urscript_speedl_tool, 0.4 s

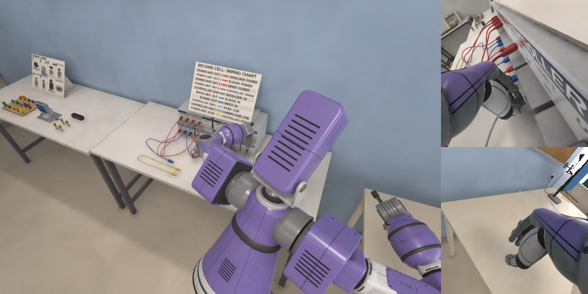R 637 921 488, 1 100 9, 100 -2 9, 25, tips 15 27 124, 24 67 125, 7 66 125, -10 41 66. L 35 1062 1112, 6 99 11, 90 0 -43, 12, tips 15 -33 124, 23 -59 126, 6 -60 125, -10 -43 56. Base. Camera 1113, -2 69 72, 100 3 0

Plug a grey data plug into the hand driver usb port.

speedl(in_tool([0.000, 0.000, 0.000, 0.00, 0.00, 0.00]), a=5) # right
rq_move(187) # right
set_thumb([0.000, 0.000, 0.000]) # right
set_index([0.000, 0.000, 0.000]) # right
set_middle([0.000, 0.000, 0.000]) # right
set_ring([0.000, 0.000, 0.000]) # right
speedl(in_tool([0.007, 0.002, 0.022, 0.00, 0.00, 0.00]), a=5) # left
rq_move(255) # left
set_thumb([0.000, 0.000, 0.000]) # left
set_index([0.000, 0.000, 0.000]) # left
set_middle([0.000, 0.000, 0.000]) # left
set_ring([0.000, 0.000, 0.000]) # left
set_base([0.000, 0.000, 0.000])
